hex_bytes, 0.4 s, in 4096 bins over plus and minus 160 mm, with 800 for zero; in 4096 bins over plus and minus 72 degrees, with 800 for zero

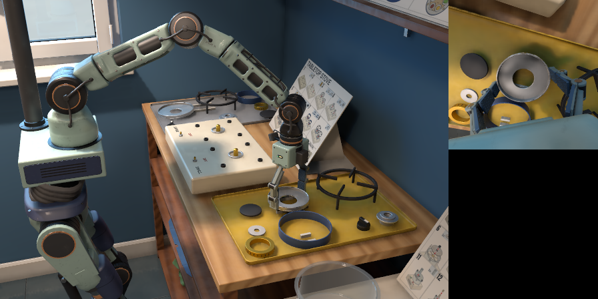R 180 807 1314, 0 100 0, 68 0 73, 120. Base. Camera 1667, 0 44 90, 100 1 0

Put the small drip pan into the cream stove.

A4787053F7FB7FF6F7334800800800
